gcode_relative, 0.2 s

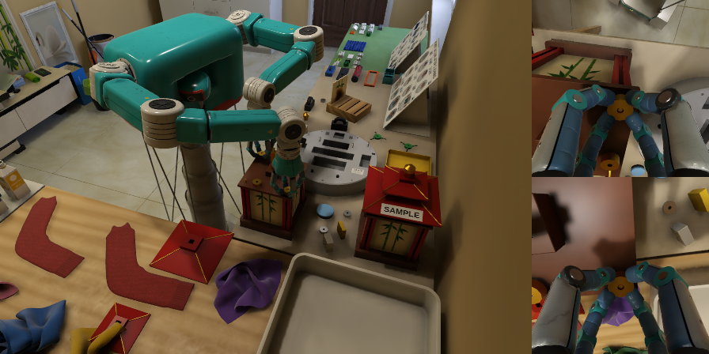R 552 -117 194, 1 0 -100, 83 -56 1, 19, tips 0 -16 122, 16 0 122, 0 17 122, -16 0 122. L 390 -33 193, 0 0 -100, -94 34 0, 18, tips 0 16 122, 16 0 122, 0 -16 121, -16 0 121. Base. Camera 967 -697 872, -49 57 -66, 78 63 -2

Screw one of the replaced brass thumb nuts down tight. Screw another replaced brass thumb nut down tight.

T1 G91 G1 X0.0 Y0.0 Z0.0 A0.4 B-0.3 C-24.9 S3.8
T1 M100 (thumb) 0.0 -2.0 1.0
T1 M100 (index) 3.0 0.0 2.0
T1 M100 (middle) -1.0 2.0 2.2
T1 M100 (ring) -3.0 0.0 2.0
T2 G91 G1 X-0.3 Y0.9 Z-0.3 A0.1 B0.1 C-25.0 S3.6
